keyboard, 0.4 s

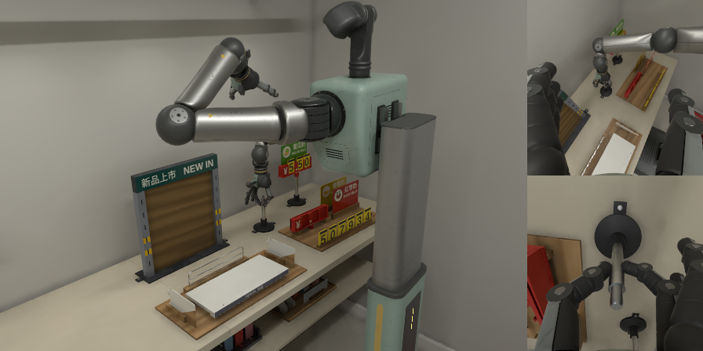R -22 771 1816, 3 100 -1, -80 3 60, 9, tips 0 -12 143, 23 77 145, 0 14 145, -23 78 145. L -40 217 1486, 22 52 82, 95 6 -29, 126, tips 0 76 145, 23 -74 147, 0 -74 147, -23 -74 147. Base. Camera 898, -1 33 94, 100 2 0

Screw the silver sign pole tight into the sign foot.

R> i1 e39 x9 thumb 0 -25 14 middle 0 34 21
